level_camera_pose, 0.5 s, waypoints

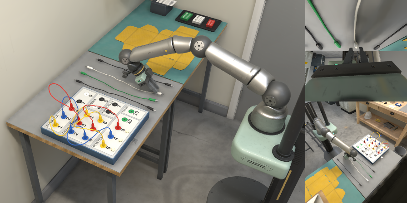R 85 1251 1491, 67 73 -14, 20 0 98, 20. Camera 1284, 4 67 74, 100 -6 0
R521813623567573486520500598020

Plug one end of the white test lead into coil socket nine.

R523817623568572487519500598000
